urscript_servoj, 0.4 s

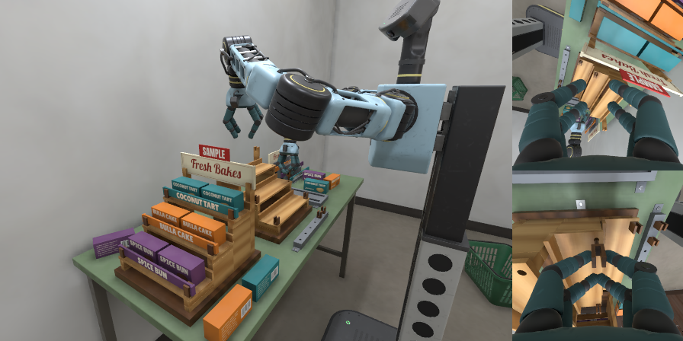R joints 97 38 -115 93 107 -60 -131, 486 -122 160, -6 25 -97, -100 2 6, 11, tips 18 -13 130, 19 15 130, -19 5 127, -19 -5 127. L joints 102 70 -77 106 109 -100 -117, 443 281 407, 9 -23 -97, 93 37 0, 30, tips 19 23 131, 19 -23 131, -19 -23 131, -19 23 131. Torso joints 763. Base. Camera 6 907 532, 51 -80 -31, -85 -53 0
servoj([1.6892, 0.6681, -2.0135, 1.6222, 1.8744, -1.0420, -2.2933]) # right
rq_move(229) # right
set_thumb([0.018, -0.013, 0.130]) # right
set_index([0.019, 0.015, 0.130]) # right
set_middle([-0.019, 0.005, 0.127]) # right
set_ring([-0.019, -0.005, 0.127]) # right
servoj([1.7886, 1.2187, -1.3388, 1.8471, 1.8977, -1.7502, -2.0452]) # left
rq_move(186) # left
set_thumb([0.019, 0.023, 0.131]) # left
set_index([0.019, -0.023, 0.131]) # left
set_middle([-0.019, -0.023, 0.131]) # left
set_ring([-0.019, 0.023, 0.131]) # left
set_torso([0.763])
set_base([0.000, 0.000, 0.0000])

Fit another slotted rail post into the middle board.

servoj([1.6685, 0.6610, -2.0180, 1.6113, 1.8611, -1.0255, -2.2956]) # right
rq_move(255) # right
set_thumb([0.018, 0.009, 0.119]) # right
set_index([0.019, -0.021, 0.107]) # right
set_middle([-0.019, -0.020, 0.110]) # right
set_ring([-0.019, 0.020, 0.110]) # right
set_index([0.019, -0.024, 0.131]) # left
set_base([0.000, 0.000, -0.0001])
